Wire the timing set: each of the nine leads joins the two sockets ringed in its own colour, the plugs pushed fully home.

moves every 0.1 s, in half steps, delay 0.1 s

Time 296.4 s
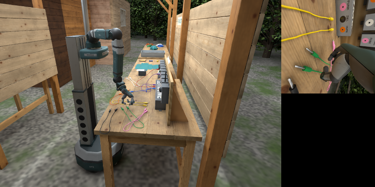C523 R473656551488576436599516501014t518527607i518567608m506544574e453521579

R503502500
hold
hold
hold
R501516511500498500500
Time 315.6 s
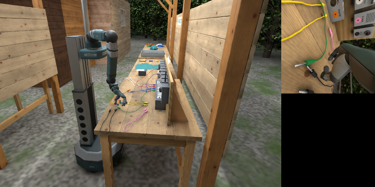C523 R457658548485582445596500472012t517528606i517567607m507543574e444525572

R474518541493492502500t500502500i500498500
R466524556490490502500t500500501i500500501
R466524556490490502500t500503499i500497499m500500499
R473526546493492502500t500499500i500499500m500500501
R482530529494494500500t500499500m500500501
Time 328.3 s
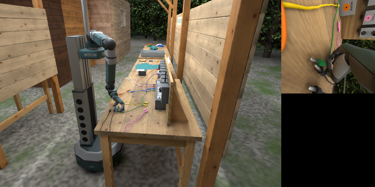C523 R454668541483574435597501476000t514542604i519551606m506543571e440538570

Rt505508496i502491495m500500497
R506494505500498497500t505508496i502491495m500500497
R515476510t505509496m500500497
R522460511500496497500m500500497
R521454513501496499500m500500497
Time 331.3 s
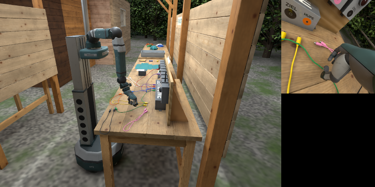C523 R485663555500600500571500430010t518529606i518565607m506544574e453521580

R516540515t500506498i501494498m500500497
R509532508t500501500i500499500m499500500
R503528505t500503499i500497499m500500499
R500520503t500498501i500501501m500500502
Rt500503499i500496499m500500499
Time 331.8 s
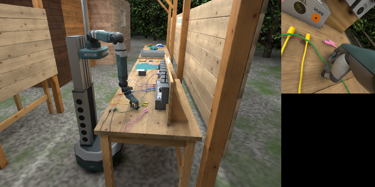C523 R487670556500600500572500431005t518532605i518561606m506543573e455530581

R500502500t500499501i500502502m500500501
Rt500503501i500497502
Rt500503501
Ri500497501
Rt500503500i501496500
Ri501496500
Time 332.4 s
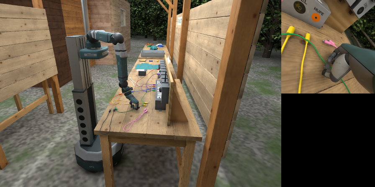C523 R487669556501600500572500431000t518536606i518558607m506543574e455530581

Rt500502500i500496501
Rt500502500i500496501
Ri500496501
Rt500503500i501496500
Rt500504500i501496500
Rt500505500
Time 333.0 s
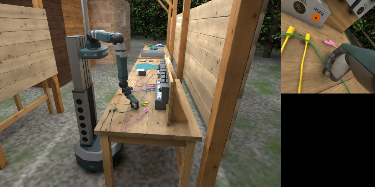C523 R487669556501600500572499431000t518539607i520553609m506543574e455529581

Rt500503498i500497498
Rt500508495i501492495m500500497
Rt501512492i502488492
Rm500500497
Rm500500497
Rm500500497
Rm500500497
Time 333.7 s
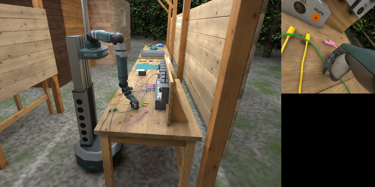C523 R487669556501600500572500431000t518539607i519552608m506544569e455529581

Rm500500497
R496502504500498503500m500500497
R493492517502496504500m500500497
R491484535500492506500m500500497
R488482553498486506500m500501498
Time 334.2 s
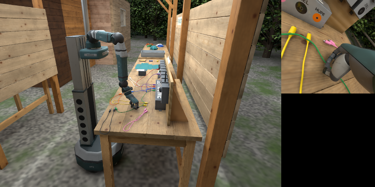C523 R486668558499600501574501432000t518539607i519552608m506544565e456527582

R488488567495480506500
R487492574495476506500m500501499
R489494576495476506500
R488496577495476503500
R488498577495476503500
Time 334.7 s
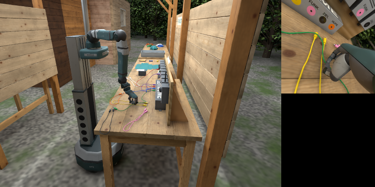C523 R483666575494600495585502447000t518539607i519552608m506545563e462524589

R488498577493474502500
R488500577492472501500
R486502579492472501500
R486502576492472501500
R487506572492472501500
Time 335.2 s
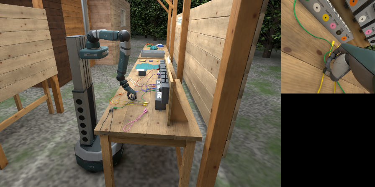C523 R479665594495599487595500469000t518539607i519552608m506545563e468526600

R491510564493476499500
R496516550497484500500
R499518531500490500500
R500514503500500500500
R502506483500506500500i502490493
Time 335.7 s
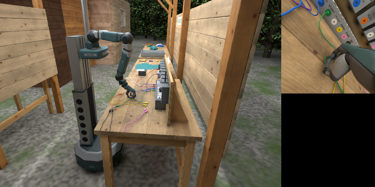C523 R477669606498598482599499484000t518539607i519552608m506545563e472531607

R500502484t500504496i501497496m500499503
R500500494500502500500t500494500i499509499m500499506
Rt499487500i498515500m500498508
R500500500t499485501i498516501m500499508
Rt499491501i498509501m500500506
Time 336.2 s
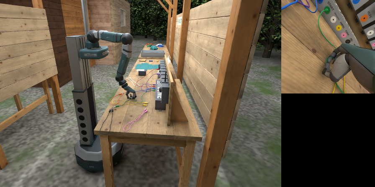C523 R478669604498598482598499481011t517528606i518566607m506543571e471531605

Rt499497500i499503500
hold
Ri500499500
hold
Rt501500500
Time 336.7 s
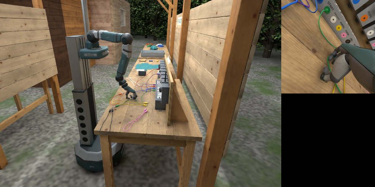C523 R478669604498598482598499481015t517525607i517568608m506543574e471531605

hold
hold
R502478494500502500500
R503454487500504500500
R505436486
R501428490500504500500
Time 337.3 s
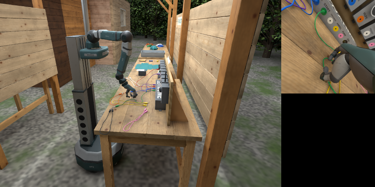C523 R478661602497598482598499480015t517525607i517568608m507543574e470523604

R501428496
R501438499
R500462500
hold
R500498500499500499500
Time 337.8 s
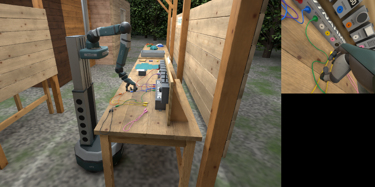C523 R478649601497598483598499479015t517525607i517568608m507543574e468510605

R501500499
R500500500500500500500
hold
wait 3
R495504493494484516500t500502499i500498499
R491508484486466533500t500506498i501495498m500500498
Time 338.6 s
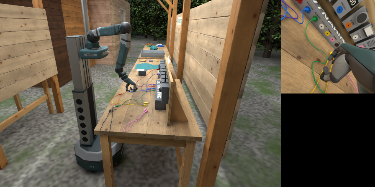C523 R478649601497598482598499480015t517525607i517568608m507543574e468510604

R486510474481450545500t500503499i500498499m500500499
R481512470483438552500t500506499i501495499m500500498
R480512469486432555500t500499501i500500501m500500501
R478512467493428553500t500498501i500502501
R475512467500426551500
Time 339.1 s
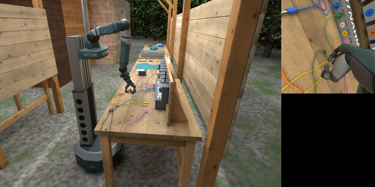C523 R472652593471586458584544531009t517529606i518564607m507543574e466505602

R472512465506424548500
R471512463513422546500
R471512463519422541500
R471510461528422538500
R469510459535424533500
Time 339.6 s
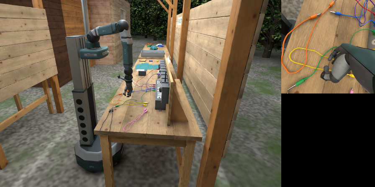C523 R465654583472581448524558578011t517528606i518566607m507543574e463509595

R468510458543426530500
R471510458548428524500
R472508456555432517500
R474508460557440511500
R477508466554452505500
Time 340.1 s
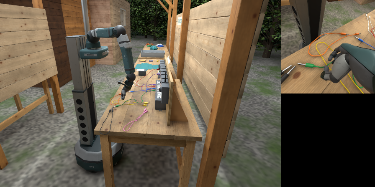C523 R457657572483595473461519590011t517528606i518566607m507543574e456521583

R483506474544466502500
R492504488524480500500
R499502499508492499500
hold
hold
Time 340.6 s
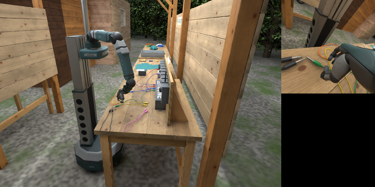C523 R455658569486599491447500584011t517528606i518566607m507543574e453528580

hold
hold
R501500501
hold
hold
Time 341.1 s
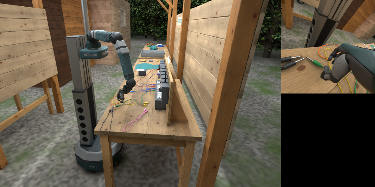C523 R455658570486599491447500585011t517528606i518566607m507543574e454528580

hold
R490516494500504500500
R477532487500508500500
R472542486500510500500
R477540490500508500500
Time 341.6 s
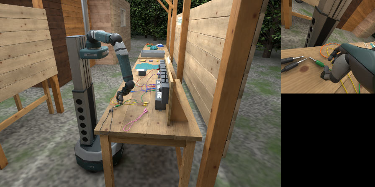C523 R451665567485598491451500587011t517528606i518566607m507543574e451533577

R488534495
R496528499
R500516500
hold
hold
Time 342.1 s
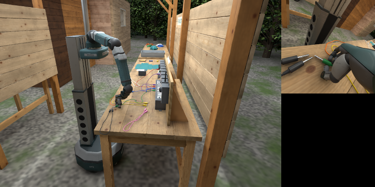C523 R450669567485598492452500588011t518529606i518566607m507543574e450539577

Rt500504501i500496501
hold
Ri500495500
Rt500503500i501495500
Ri501495500
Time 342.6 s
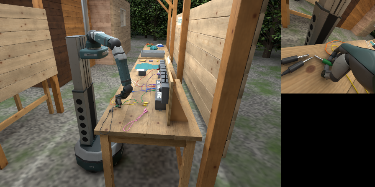C523 R450669567485598491452500588005t518532606i518561608m507543574e450538577

Rt500498500i501495500
Rt500499499i500499499
Rt500502498i500498498m500500498
R500502500t500505498i500497498m500500497
Rm500500497
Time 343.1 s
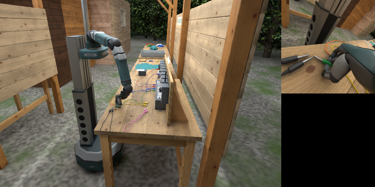C523 R450670567485598492452500588003t518533605i518558607m507543572e450539577

Rt501505499i501495499m500500497
Ri501495498m500500497
Rm500500497
Rt500505498i501495498m500500497
hold
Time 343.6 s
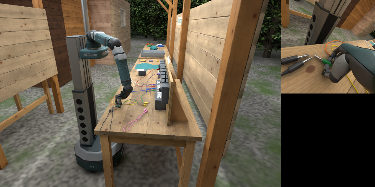C523 R450669567485598492452500588002t518534606i519558607m507544567e450539577

R500502500496508507500t500504498m500500497
R500502500491524519500m500500497
R503502500488536532500t500503499i500496498
R503502500487542539500m500501498
R501504499487540542500
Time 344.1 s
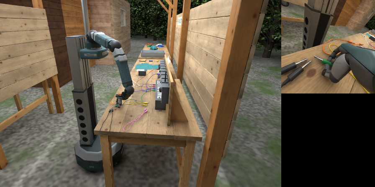C523 R450669567464593490472499596002t518534606i518558608m507544564e450545578

R501504499490534539500t500502499
R500504500493524529500
Rm500500501
hold
R500502500
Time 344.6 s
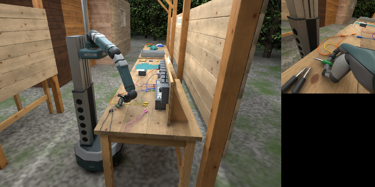C523 R449669567445583494489500599002t518534606i518558607m507545564e448556581

hold
R500486500t500505498i501494498m500500501
R500458500t501509496i502490496
R501430501499500501500t501510495i502489494m500500499
R503410503497502503500t501509496i502491495
R509402516489506506500t501510495i502490494
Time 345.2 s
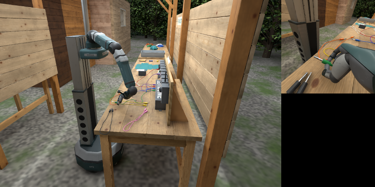C523 R449657567444583493489502599002t517534606i518557608m507545564e451541578

R521402540475512516500
R532404563462520522500
R540406578452528524500
R543406581446532522500
R543406581446536519500
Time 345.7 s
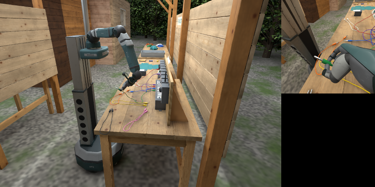C523 R457631583429567478505535593001t517534606i518557608m507544563e461511591

R546410578446540516500
R551412578444546512500
R556420582442550508500
R555434589442556502500
R555452594443562498500
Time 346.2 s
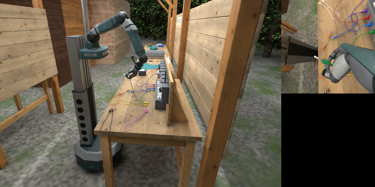C523 R472608608414549483535579551001t517534606i518557608m507544563e463488613

R555466597446566495500
R554480599450568490500
R553494600454570486500
R556504600459572483500
R556510600463574481500
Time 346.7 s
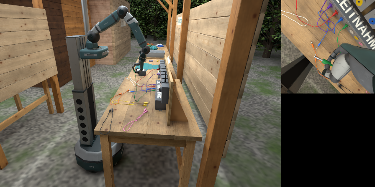C523 R484605633417555510554584493001t517534606i518557608m507544563e462479632

R557514601469576478500
R556520600473578476500
R554524599479580476500
R553524597484582475500
R554524599491582474500
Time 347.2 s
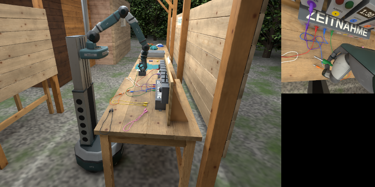C523 R500611661449574543545566440001t517534606i518557608m507544563e462479648

R553524600497582473500
R553526603501582474500
R552526605507584477500
R553528603511582478500
R551528599517580481500
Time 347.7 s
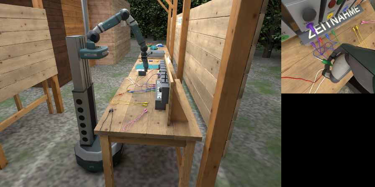C523 R516618688505578562505562422001t517534606i518557608m507544563e462485663

R553528582516566485500
R557528550512544489500
R558528522507522495500
R557526502
R544518496500502500500t502508497i502491495m500501499
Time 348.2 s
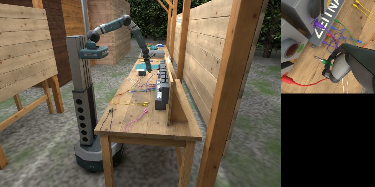C523 R531625701533571562484569429001t517534606i518557608m507544563e466497670

R521508497t501504499i501494497
R504502498t501503499i501495497
hold
hold
hold
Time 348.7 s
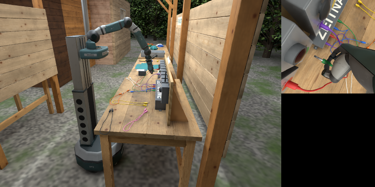C523 R534626700533571562484569429003t518534606i519557608m507545562e468500670

hold
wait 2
R511504499501500496500
R524510500502500494500
R530514500502500494500
R528510501502500494500
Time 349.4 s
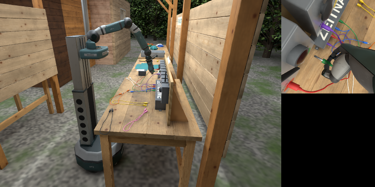C523 R537628700534570562486570430003t518534606i519557608m507545562e469503669

R523506499
R515500498
R510496498
R505492497500500500500
R502490494
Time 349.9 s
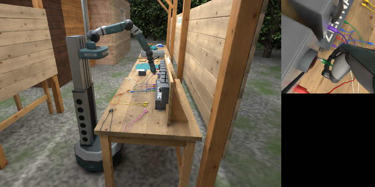C523 R541629700536569563487570430003t518534606i519558608m507545562e470505669

R502490494t500504498
R503498497
R506504500
R507506501
R507502501
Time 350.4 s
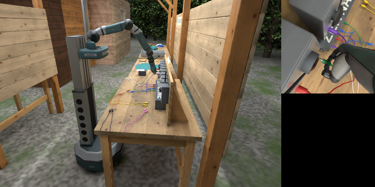C523 R542628699536569563488570430003t518534606i519558608m507545562e470505668

hold
hold
R500500500
hold
R500500500501502499500t500505498i501494497m500500501
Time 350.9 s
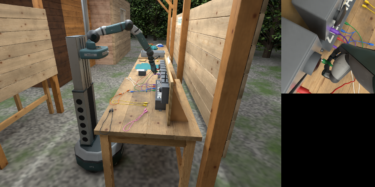C523 R543628700536569563488570430003t518534606i519558608m507545562e470505668

R499500499505508491500t501509496i502490495m500499501
R499498499512514481500t501511495i502489494
R499496499516516476500t501512494i502488493
R500494497517518475500
R500496497517518478500
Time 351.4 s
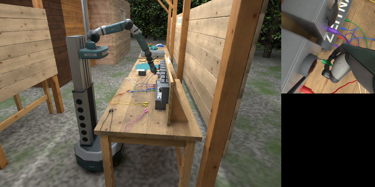C523 R543627699550559564491577437002t518534606i521557608m507545563e469503668

R501496499516516479500t501514492i500486491
R504494498510508485500t501516491i500483489
R510494498t502520489i502480486
R511496497t502521487i504478484m500501499
R513496498t503523485i506477482
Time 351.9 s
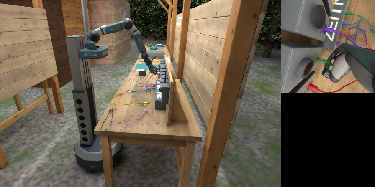C523 R545626699562546564495583445001t518535606i518557608m507545563e469503668

R517496499500500500500
R520496499t503522486
R521494497i506476482
R521494497
R521494500
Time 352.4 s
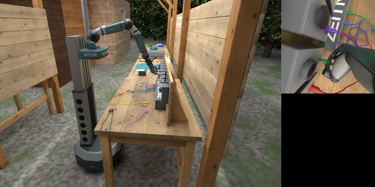C523 R547626699562546563494583444001t517536605i518558608m507546562e470504668

R523492501
R526492501
R527492500499498499500
R527494500
R526494501
